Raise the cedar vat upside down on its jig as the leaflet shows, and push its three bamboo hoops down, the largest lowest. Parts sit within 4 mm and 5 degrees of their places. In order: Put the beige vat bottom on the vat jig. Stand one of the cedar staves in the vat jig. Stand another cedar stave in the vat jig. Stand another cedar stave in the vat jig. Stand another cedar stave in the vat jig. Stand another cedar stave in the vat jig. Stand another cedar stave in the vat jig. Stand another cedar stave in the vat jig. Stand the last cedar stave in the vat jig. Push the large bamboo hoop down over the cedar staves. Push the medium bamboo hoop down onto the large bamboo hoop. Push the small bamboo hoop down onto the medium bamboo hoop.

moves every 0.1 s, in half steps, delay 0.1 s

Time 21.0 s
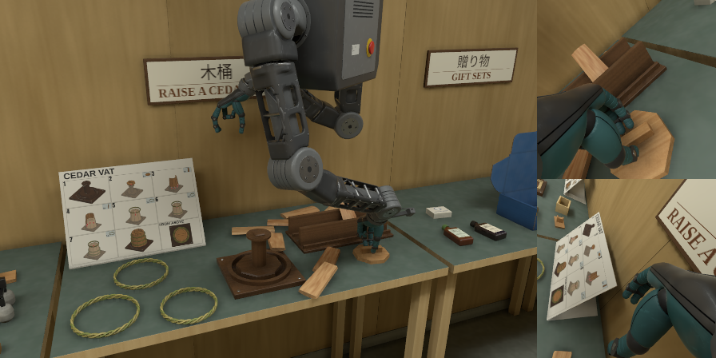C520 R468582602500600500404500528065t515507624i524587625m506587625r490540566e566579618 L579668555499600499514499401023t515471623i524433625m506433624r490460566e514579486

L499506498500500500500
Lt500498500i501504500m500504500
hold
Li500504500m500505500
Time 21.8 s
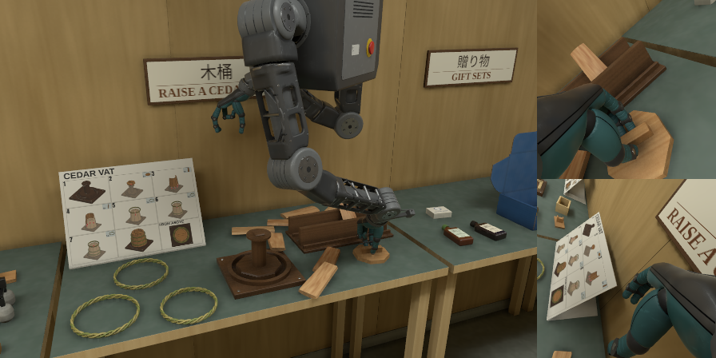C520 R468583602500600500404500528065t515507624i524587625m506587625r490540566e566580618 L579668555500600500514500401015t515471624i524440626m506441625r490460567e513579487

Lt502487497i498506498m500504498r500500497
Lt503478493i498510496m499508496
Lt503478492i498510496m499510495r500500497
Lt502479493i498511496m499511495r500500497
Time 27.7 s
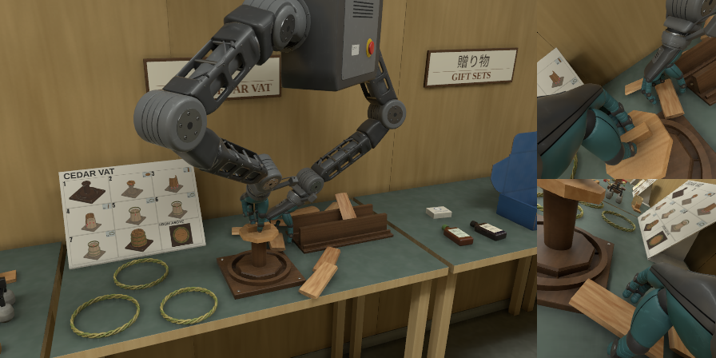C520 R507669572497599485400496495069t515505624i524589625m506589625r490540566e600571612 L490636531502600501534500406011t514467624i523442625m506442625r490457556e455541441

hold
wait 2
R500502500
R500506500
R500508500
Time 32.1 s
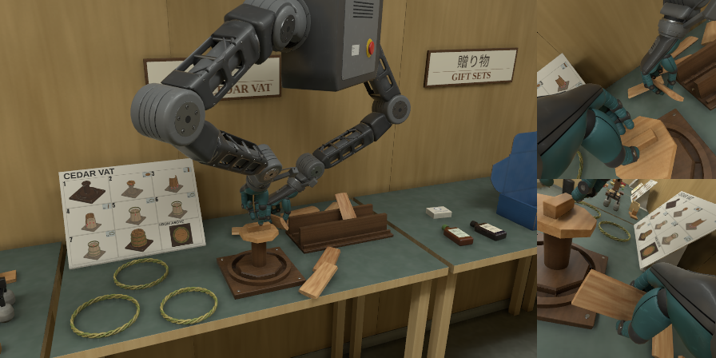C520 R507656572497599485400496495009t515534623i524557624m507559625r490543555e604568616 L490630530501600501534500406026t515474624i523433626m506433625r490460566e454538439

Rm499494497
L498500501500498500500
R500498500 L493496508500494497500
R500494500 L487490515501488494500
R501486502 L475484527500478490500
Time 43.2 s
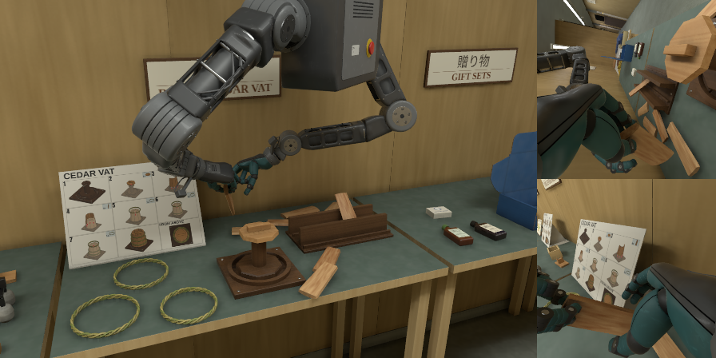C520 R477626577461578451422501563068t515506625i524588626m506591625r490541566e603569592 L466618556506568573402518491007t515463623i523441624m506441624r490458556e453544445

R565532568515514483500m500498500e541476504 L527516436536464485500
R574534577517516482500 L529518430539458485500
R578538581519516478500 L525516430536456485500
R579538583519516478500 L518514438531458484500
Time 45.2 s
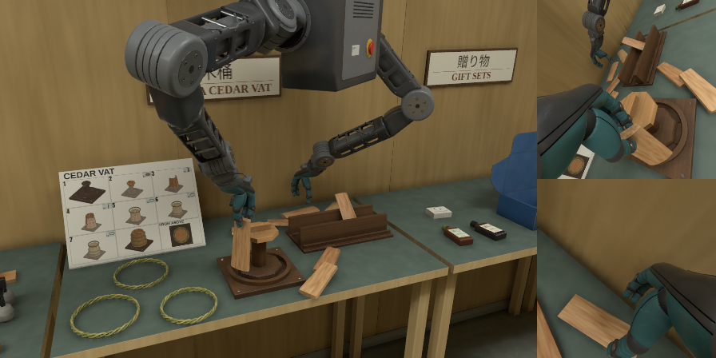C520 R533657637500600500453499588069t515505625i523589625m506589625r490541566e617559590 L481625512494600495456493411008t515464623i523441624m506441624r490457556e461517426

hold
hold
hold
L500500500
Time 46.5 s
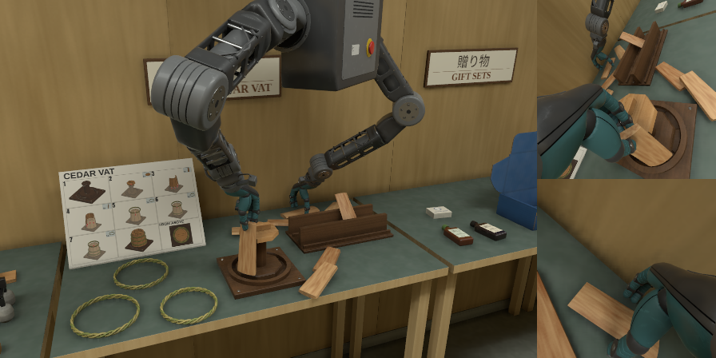C520 R532670636501600500452501588069t515505625i523589625m506589625r490541566e610565593 L483630517496600493457492410007t515463623i524441625m506441624r490457556e467528427

hold
L500502500
hold
R500500500
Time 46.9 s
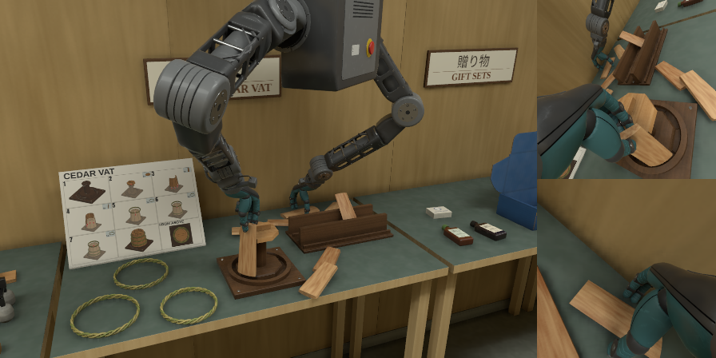C520 R532670636501600500452501588069t515505625i523589625m506589625r490541566e611565593 L483630517496600493457492410007t515463623i524441625m506441624r490457556e467528427

hold
L500502500502498499500
L500506500502494496500
L499508498502494496500
L500510500
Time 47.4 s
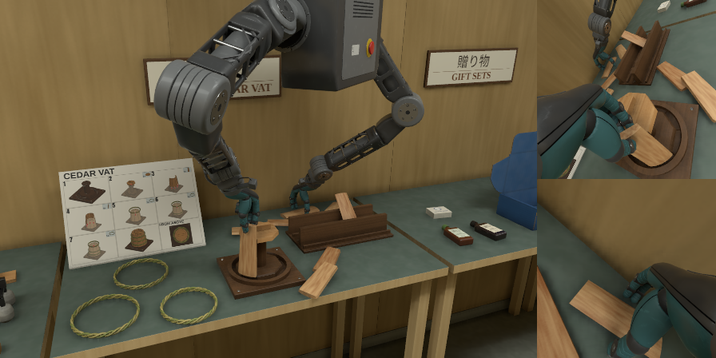C520 R532670636501600500452501588069t515505625i523589625m506589625r490541566e610565593 L483632517498600494460494409007t515463623i524441625m506441624r490457556e468528427

L501510502
L501510502
R500502500 L500510500497500500500
R500506500 L501508502
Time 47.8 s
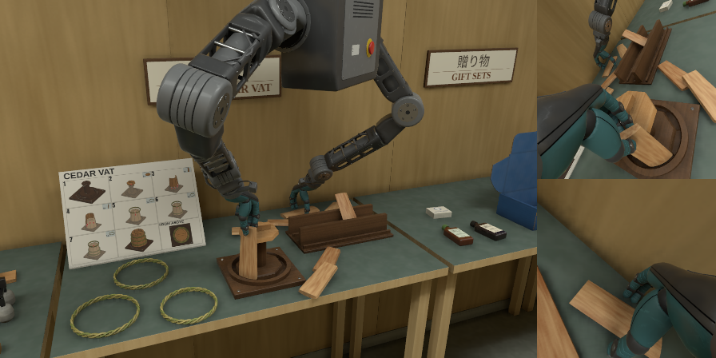C520 R532670636501600500452501588069t515505625i523589625m506589625r490541566e610565593 L483633517498600493459493409007t515463623i524441625m506441624r490457556e468530427

R500508500 L502508503498500501500
R500510500 L502508503498500501500
R500510500 L501508502498500501500
R500500500 L500500500500500500500
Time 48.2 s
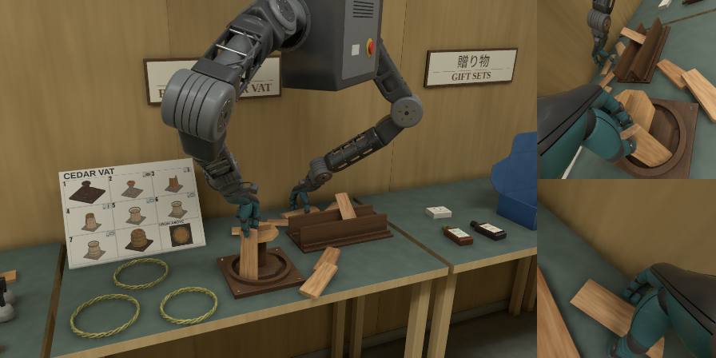C520 R532671636501600500452500588069t515505624i523589625m506588625r490541566e610565593 L484635517498600492459492409007t515464623i524442625m506442624r490457556e470532427

Lt503480492i498510496
hold
hold
hold
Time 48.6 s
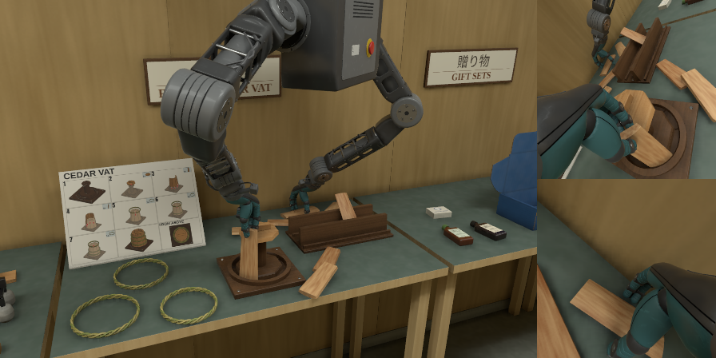C520 R532671636501600500452501588069t515505625i523589625m506589625r490541566e610565593 L484634517498600493459492409007t515464623i524442625m506441624r490457556e469532427

hold
R500504500500502500500
R502506499501502502500t500505500i500494500m500495500e499502506 Lt501486495i498507497m500506497
R502506499 Lt500495498i499502499m500502499
Ri500495500m500495500 L499500498t500501500i500499500m500499500
Rt500505500i500495500m500495500 Lt500503500i501497500m500497500
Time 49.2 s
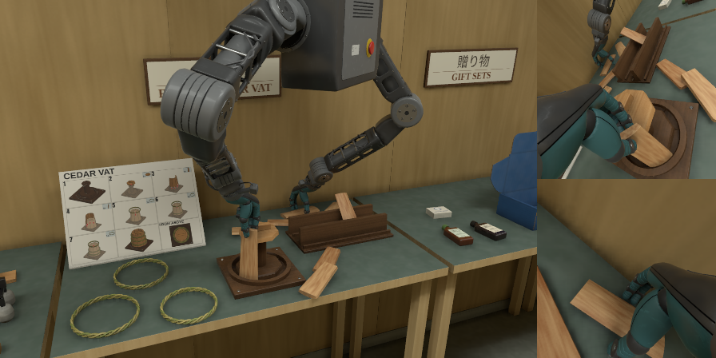C520 R532671636500600500453500588064t515506624i523584625m506586625r490541566e610565594 L484634517498600493459492409010t515465624i523440625m507441624r490457556e469532427

Ri500495500 Lt500504500i501496500m500495500
Ri501495500m500495500
Rt500501500i500495500m500495500 Li500498500
Ri500495500m500495500 Lm500496501
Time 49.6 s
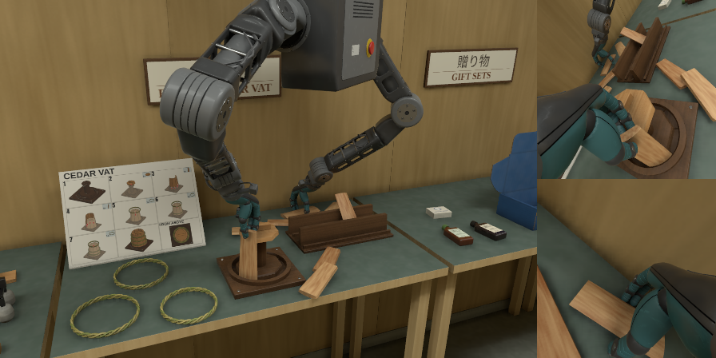C520 R532671636500600500453500588059t515506624i524579625m506582625r490541566e610565594 L483634517498600493459492409016t515469624i524437625m507439623r490457556e469531427

Ri500495500m500495500 Lm500495501
Rt500501500i500495500m500496500
Ri500495500m500496500 Lm499494502
Ri500495500m500496500
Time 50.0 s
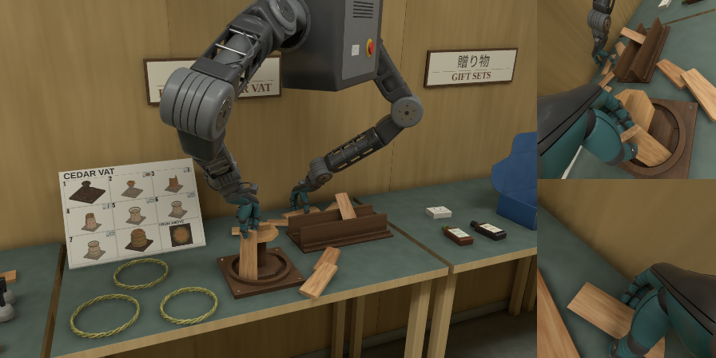C520 R532671636500600500453500588055t515505624i524576625m506576625r490541566e610565594 L483634517498600493459492409017t515469623i524436625m506438623r490457556e469531427

Ri500495500m500496500 L500500503
Ri500494500m500496500 Lm500494502
Rm500496500
Ri500493499m500501500 Lm500493502
Ri500493499
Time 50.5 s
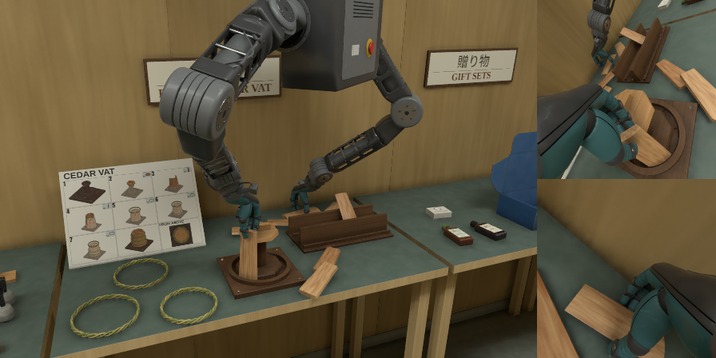C520 R531671637499600501453499588052t515505624i524574626m506572625r490541566e610565594 L484634517498600492459492409017t515469623i524436625m506438624r490457556e469531427

Ri499493499
Rt500505501i499499500m500498500 Lm500493502
Rt501509500i499497499m500496499r500500499 Lm500492502
R503506498t501514500i499494499m500494499r500500497
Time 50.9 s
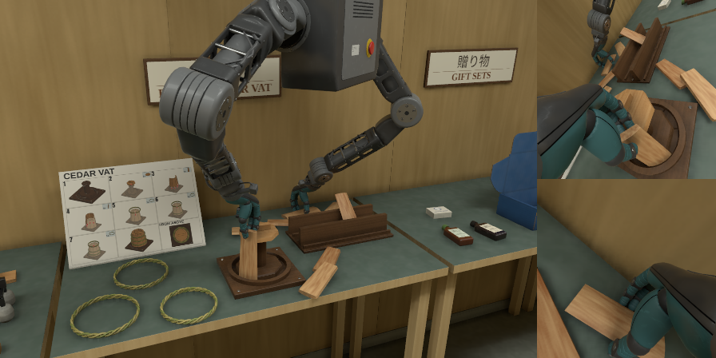C520 R531671636500600500453500588050t514507624i524572625m506573625r490541565e610565594 L484634516498600492459492409017t515469623i524436625m506437624r490457556e469531427

Ri499493499
Rt501514500i499493499r500500497 Lm500492502
Rr500500497
L498500501
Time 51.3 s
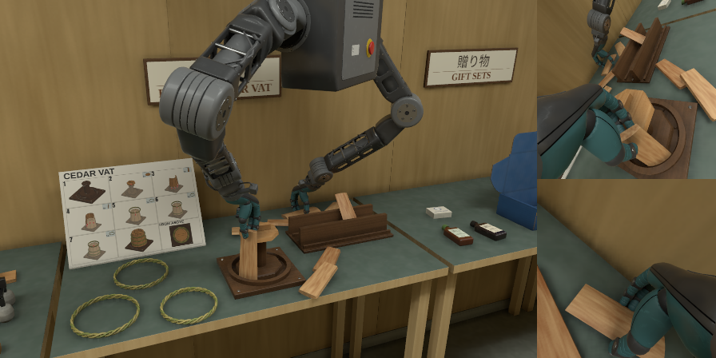C520 R532671636500600500453500588049t514507625i524571625m506572625r490541561e610565594 L484634516498600492459492409017t515469623i524436625m506437624r490457556e469531427

Rr500500497 Lm500491502
R503504500 L498496501
R503500500r500501497 L500492503
R503492500 L500484503
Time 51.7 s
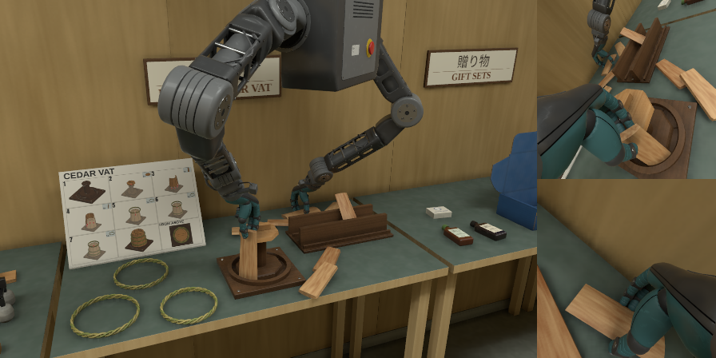C520 R532671636500600500453500588048t514508625i524571626m506572625r490541558e610565594 L483633517498600493459492409021t515469623i524436625m506430626r490457556e468530427

R501484502 L502478503t500503500i500498500m500496501r500501502
R501474502t501513499m500494498r499501499 L501472502t500503501m500502500r500501505
R500470500 L502468503t500504500i500497500m500504499r500501505
R499474496499496498500 L504474505502506503500t500502501m500504499r500501506
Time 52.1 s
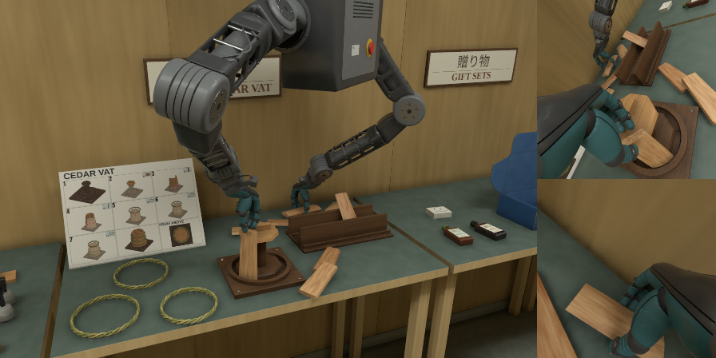C520 R532666636500600500453500588048t514508625i524571626m506572625r489542556e613563594 L484627517498600493459492409025t515472624i524434625m506431626r490458561e467527426

R495480494495492496500 L509480508509514508500t500502500r500501505
R492478486490486493500 L515478519515526516500m500501500r500501504
R490472480486482488500 L522474526520534520500
R488468471482476486500 L527474535524542524500
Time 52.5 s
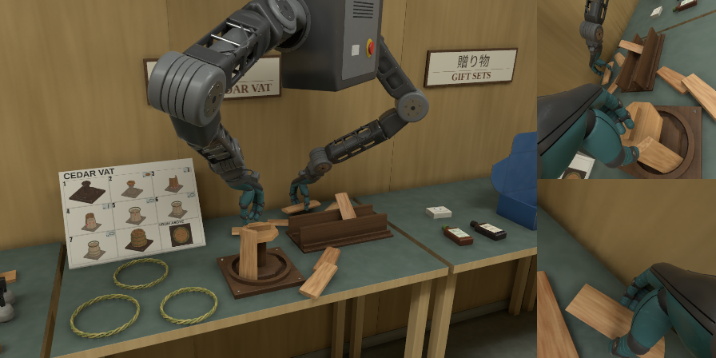C520 R530661632506600493444509582048t514508624i524571626m506572625r489542556e616561601 L486623522486599505443497418026t515474624i524433625m506432625r490460566e466525426

R484464467479472486500 L529480538525544526500
R484462462478470484500e500488586 L531484544526546528500
R481460459477470483500 L531490544526546528500
R481462459475470481500 L531492544526546528500
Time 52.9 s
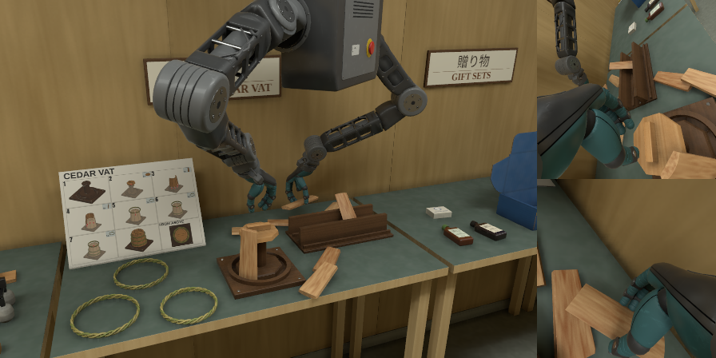C520 R528654625518597482432525569048t514508624i524571626m506572625r489542556e616559616 L491620530474593526423497436026t515474624i524433625m506432625r490460566e468530427

R480462457475468481500 L531496544526546528500
R479462456475468481500 L530498545525546526500
R479464456474468482500 L529500544525546526500
R479464456474470482500 L529502544526546528500
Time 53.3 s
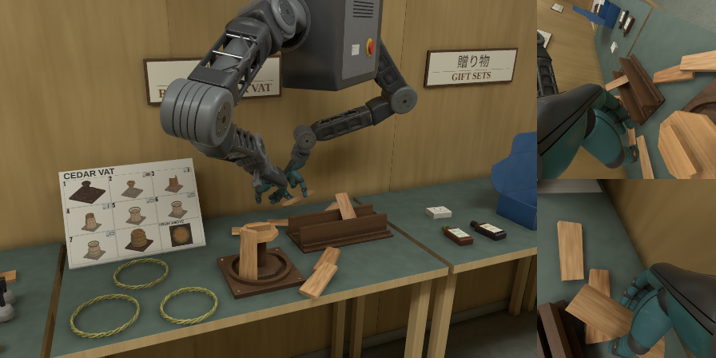C520 R524646615537588471423547544048t514508624i524571626m506572625r489542556e611560627 L498619541470579554407488466026t515474624i524433625m506432625r490460566e468537431

R479464456477470483500 L530502545528546526500
R479464453477470483500 L530504545527546525500
R478466451475468481500 L527504545525546526500
R477468454475468481500 L527506545526546528500
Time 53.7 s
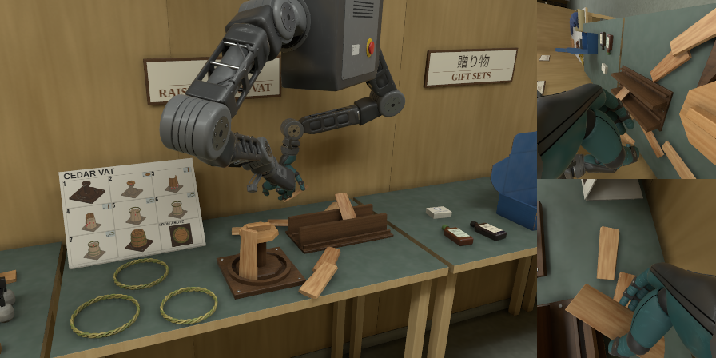C520 R521638605554577467424562518048t514508624i524571626m506572625r489542556e602564632 L504619551478562576404474494026t515474624i524433625m506432625r490460566e466544437

R477468454477470483500 L525506546526548528500e481538540
R480468455477472483500 L525506546526548528500e479536544
R480470455478472484500 L527506548525546526500
R482472461481474485500 L524506544525544526500
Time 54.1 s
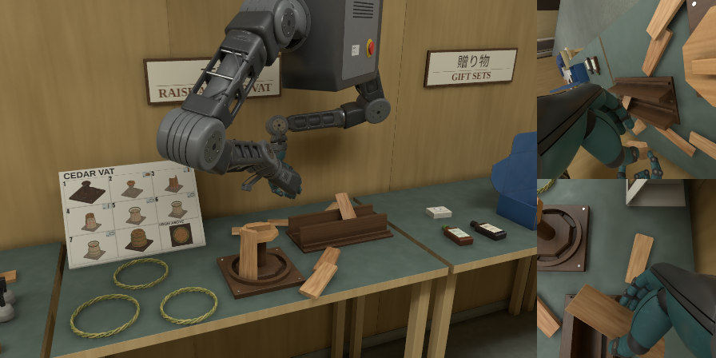C520 R518632596569565469430571493048t514508624i524571626m506572625r489542556e590570633 L510619561495544590412455517026t515474624i524433625m506432625r490460566e462552445

R486476465483478488500 L520506543523540523500
R489480473487484490500 L516502533517532519500
R493486480490488493500 L513502523511522511500
L507500510505510506500
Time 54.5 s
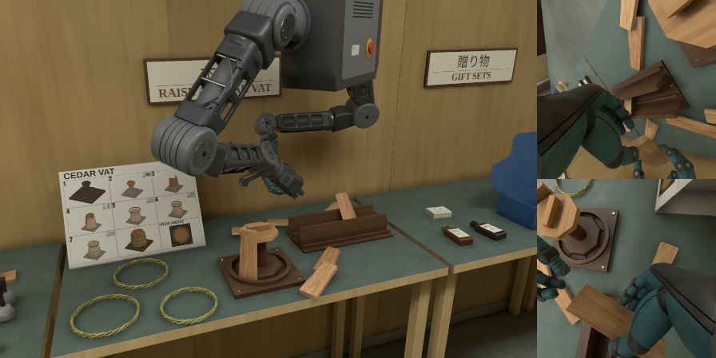C520 R516628591576558471436574479048t514508624i524571626m506572625r489542556e582573632 L514620568509534594423443528026t515474624i524433625m506432625r490460566e457556454

L502500503501504502500
R500500500
hold
hold
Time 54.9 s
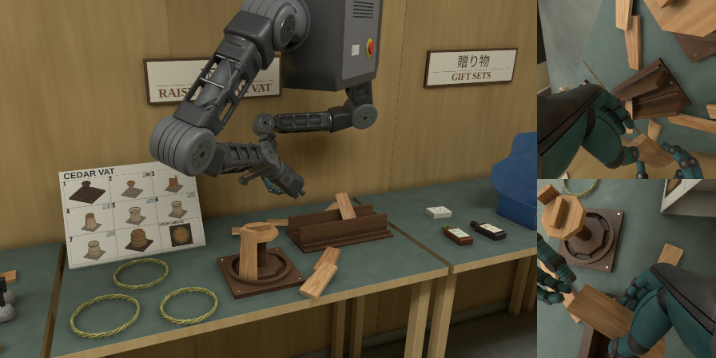C520 R516628591576558471436574479048t514508624i524571626m506572625r489542556e581574632 L514619568510534594424442529026t515474624i524433625m506432625r490460566e456556455

L500500507498498501500
L501502514498496501500
L506504524
L505506526t500496500i500503500m500505500
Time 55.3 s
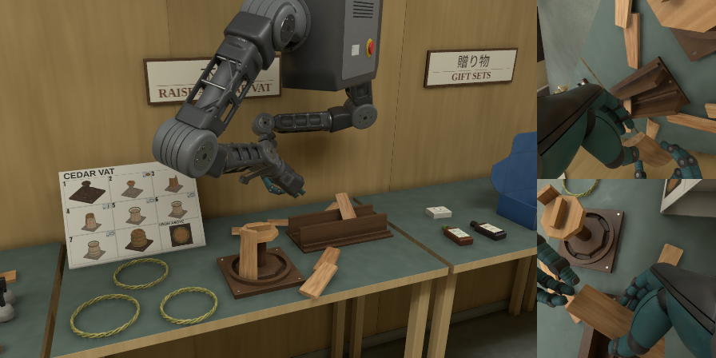C520 R516628591576558471436574479048t514508624i524571626m506572625r489542556e581574631 L515620570508534594423442528026t515474624i524433625m506432625r490460566e458558456

L504506525
L501506517i500503501
L502504509i499500500
Lt501491498i499504499m500505498r500500499
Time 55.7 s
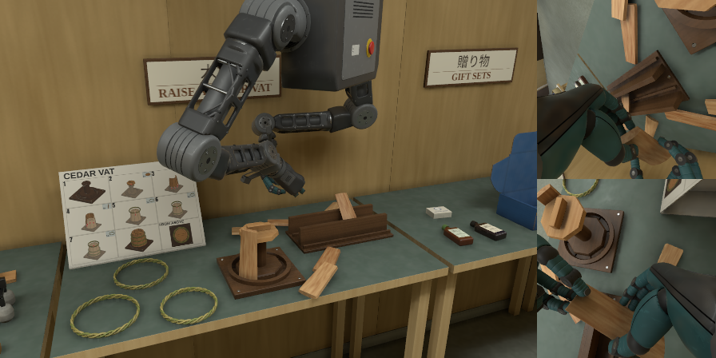C520 R516628591576558471436574479048t514508624i524571626m506572625r489542556e581574631 L515621574508534594423442528018t515470624i524436625m506438625r490460566e459561460

Lt500498499i500502499m500502499r500501500
Lt501493498i500505499m500504498r500500498
Lt499504501i500502501m500499501r500500501
Lt499505501i500502501m500498501
Lt500501500i500498500m500500501r500500501
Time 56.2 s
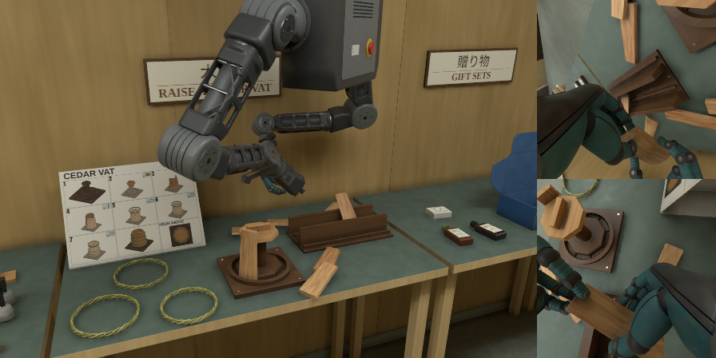C520 R516628591576558471436574479048t515508624i524571626m506572625r489542556e581574631 L515621574508534594423442528015t515469624i524440625m506438625r490460566e459561460

Lt501488497i499504498m500506498r500500498
Lt502479494i499508497m499510496r500500497
Lt500504501i500500501m500499500r500500501
Lt500498500i500501500m500504499r500500501
Lt501488496i499506498m500508497r500499498
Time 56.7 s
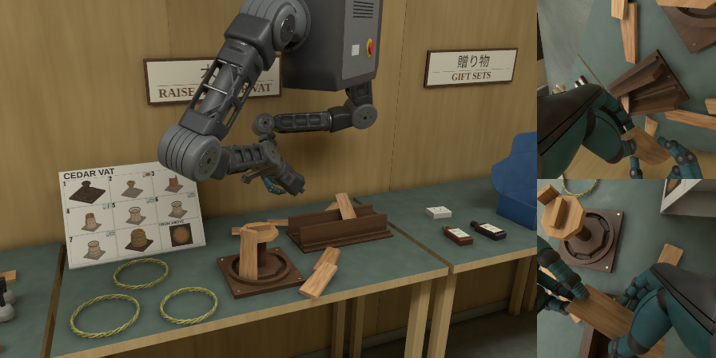C520 R516628591576558471436574479048t515508624i524571626m506572625r489542556e581574631 L515621574508534594423442528011t515466623i523440625m506440625r490460565e459561460

Lt502479492i498509496m499511495r500500497
Ri500494499m499494498r500501499 Lr500500497
Lt503480492i499509497m499511495r500500497
hold
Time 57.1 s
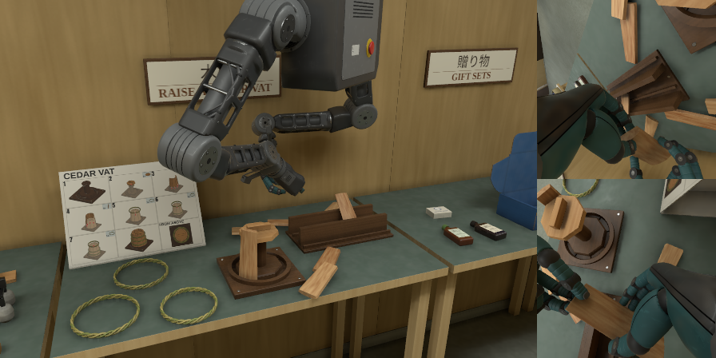C520 R516628591576558471436574479048t515508624i524571626m506572625r489543556e581574631 L515621574508534594423442528008t515464623i523441624m506441625r490459561e459561460

Lr500499497
Lr500499497
hold
Rt500506500i500497500m500497500 Lr500499498
Rt501500500i500499500m500499500
Rt500498500i500502500m500502500
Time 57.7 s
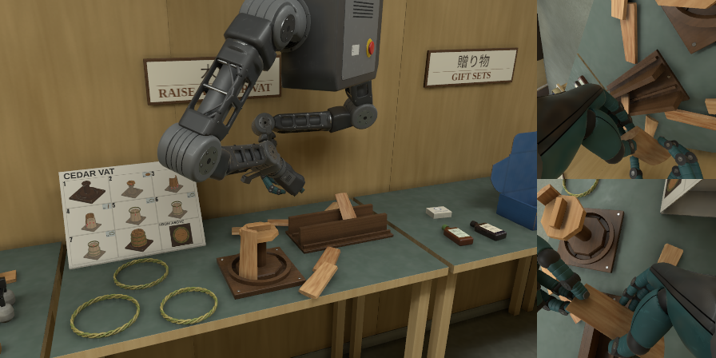C520 R516628591576558471436574479050t515507624i524572626m506573626r489543555e581574631 L515621574508534594423442528008t515464623i524441625m505442625r490458557e459561460

Rt500496500i500504500m500504500
Rt500491499i500517499m500516499r500499503
Rt500490500i500519500m500518500r500499505
Rt500497500m500513500r500499505
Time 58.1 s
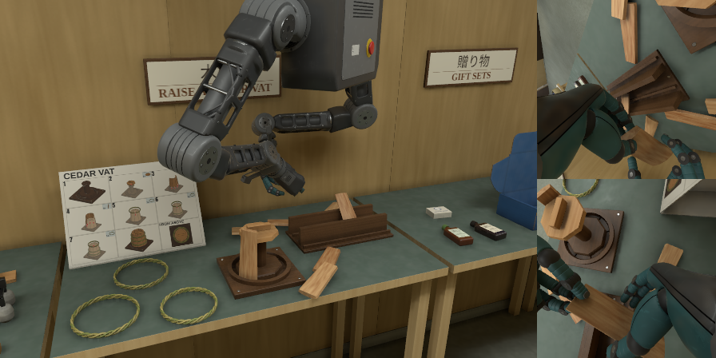C520 R516628591576558471436574479073t515498624i524587626m506587625r489542558e581574631 L515621574508534594423442528008t516464623i524441625m505442625r490458557e459561460

Rt500503500i499505500r500499505
R497498502t500501500i499504500m501505500r501499505
R491494505r501499504
R482486506r500499503
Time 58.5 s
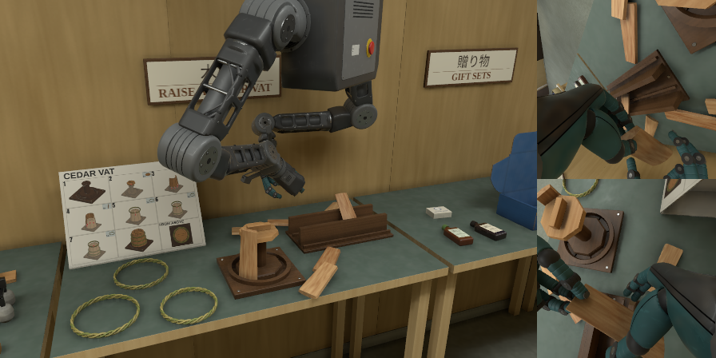C520 R515627592576558471436574479082t515498624i523595626m507595626r490541565e581574632 L515621574508534594423442528008t516464623i524441625m505442625r490458557e459561460

R473480508
R473476518t500505500i500497500m500495500
R479476531 Lt501480492i498510496m500510496r500499499
R487474545503502500500t500505500m500495500 L500500500
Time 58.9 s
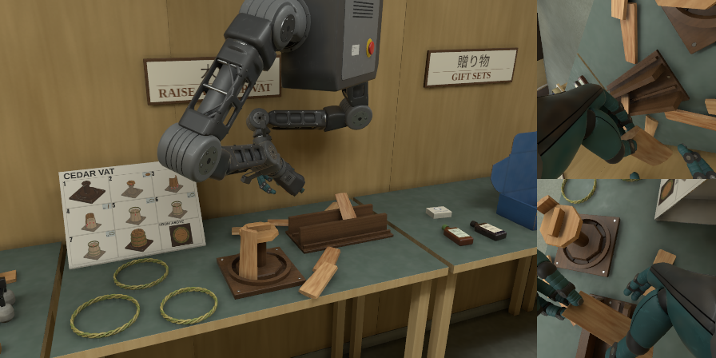C520 R510623595576558471436574479075t515502624i523593626m507592626r490540566e577574633 L515621574508534594423442528008t516464623i524441625m506442625r490457556e459561460

R485470562505504504500t500503500i500497500m500497500
R485472562510510510500
R486482544519520521500i500497500
R492496519526528528500t500504501i500501500m500498500 L494500502497498500500
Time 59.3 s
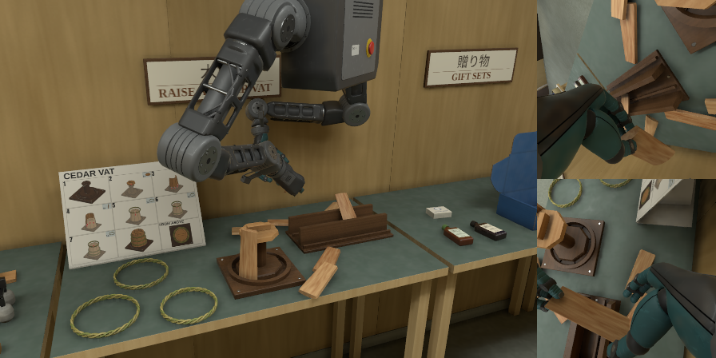C520 R507618606569565470430570490070t515504624i523590626m507589626r490540566e579571638 L515621574508534594423442528008t515464623i523442624m506442625r490457556e459561460

R494504502533534533500t501509500i500499500m500496499r500500498 L482500509493494498500
R494508495534536534500t500499500m500501500r501500500 L459498519485486494500
R494510492535536536500m500502500 L431500522475478491500
R494512492535536536500r500500501 L406500519467472487500e481494512
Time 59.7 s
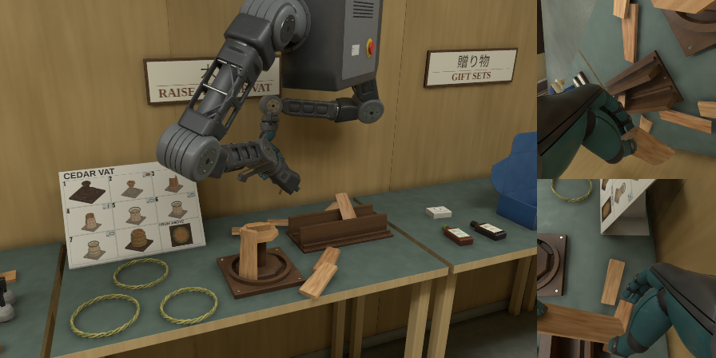C520 R505620606545585474417551523067t515506625i523589626m507588625r490540566e591569635 L507621577501543590419448526008t515464623i523441624m506442625r490457556e457561462

R494512489535536536500t500498500 L391500509463468485500
R494512489535536536500 L388500493462466484500
R494514489535536536500 L388500475461466485500
R494514489535536536500 L394500461461466485500
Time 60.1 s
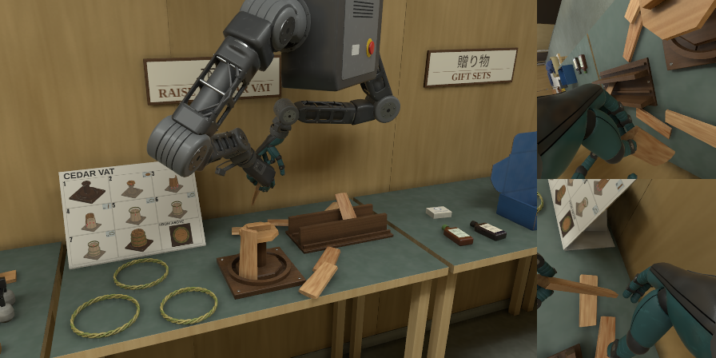C520 R502624605514599492419517556069t515504625i523589626m507589625r490540566e601568625 L482622574487568572408465517008t515464623i523442624m506442625r490457556e451557462

R495516486536536538500 L400500446461466485500
R495516486536536538500 L412502432462466484500
R493518485535536536500 L422502419462466484500
R492518486535536536500 L441504407462466484500
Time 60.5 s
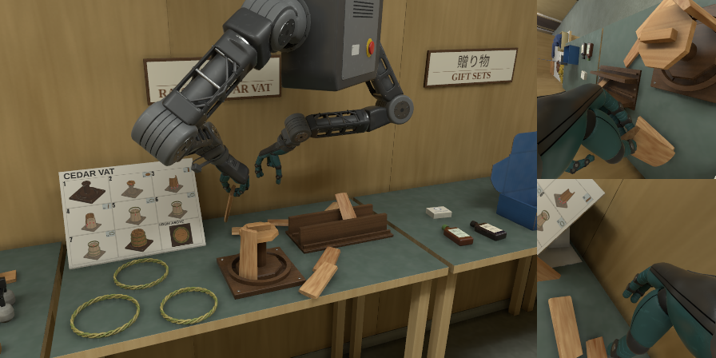C520 R500626604493599513432486572069t515504625i523589626m507589625r490540566e606568609 L466623561482584551403477503008t515464623i523442624m506442625r490457556e447548456

R492518486535536536500e478516436 L457502399461466485500
R490518487534536534500e464520444 L481504393461466485500
R486522488530536532500 L504504394461466485500
R479530486516534521500 L526504399462466484500
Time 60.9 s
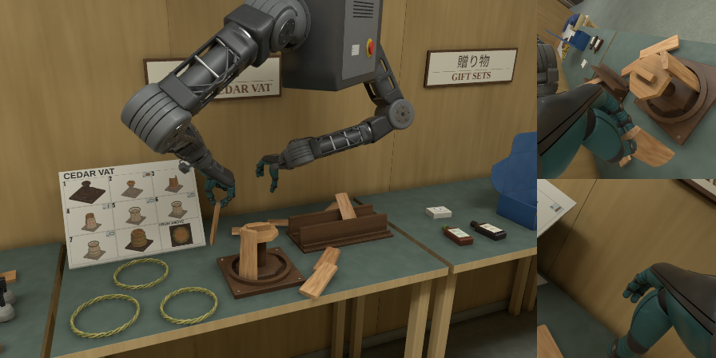C520 R498630602477589539459455579069t515504625i523589626m507589625r490540566e600572597 L461624539483596522402486485008t515464623i523441624m506442625r490457556e447539447

R472544486496532508500 L544504416466468486500
R463558488474532495500e431522460 L549504439470474488500
R459570489459530486500e424524480 L545504463478482491500
R458574492451528482500e421524503 L528502484488490494500
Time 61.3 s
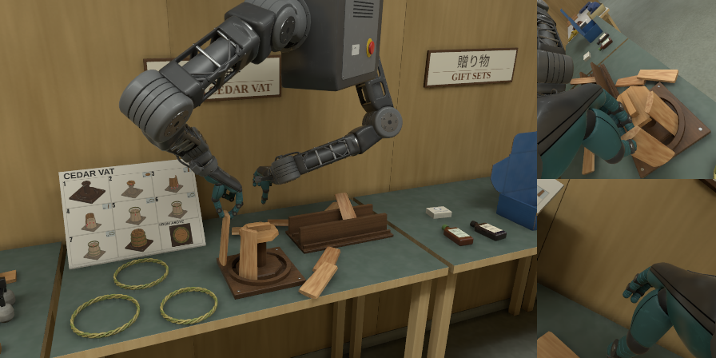C520 R491643599487595528480470593069t515504625i523589626m507589625r490540566e586576589 L471625525490599498406490468008t515464623i523441624m506442625r490457556e449535442

R461574492451526482500e422522517
R471564492458522485500e435516517
R479546496469514489500e454510513 L500500500
R490528497481508492500e475504510
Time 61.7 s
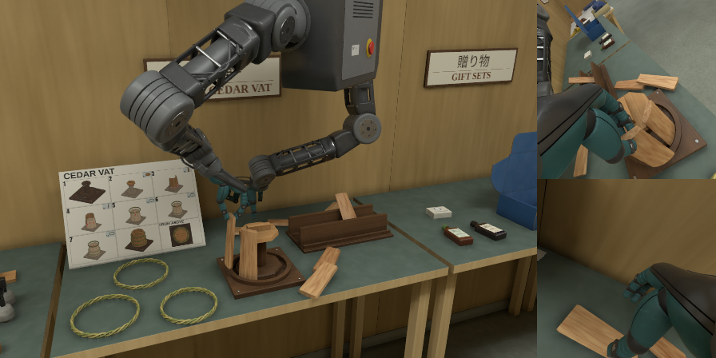C520 R486655597498600505491495599069t515504625i523589626m507589625r490540566e573580592 L472625524491600497406490468008t515464623i523441624m506442625r490457556e449535442

Re489502509
hold
hold
R500510500 L507502502502502499500
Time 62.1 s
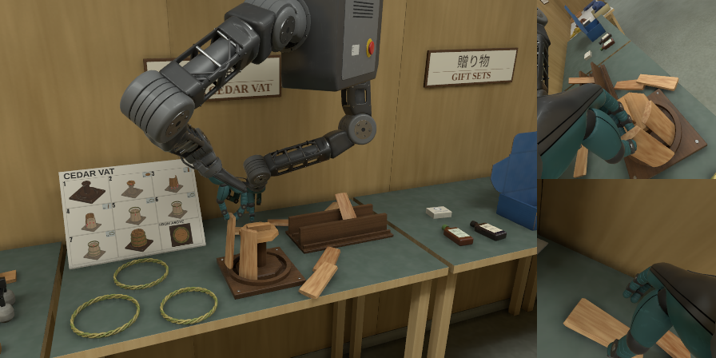C520 R486656597500600502493498600069t515504625i523589626m507589625r490540566e571580593 L472625524491600497406490468008t515464623i523441624m506442625r490457556e449535442

R501522502 L512506503505502496500
R501536502 L518510504506504495500
R503546500499500498500 L518514504506504495500
R501550502 L514512505
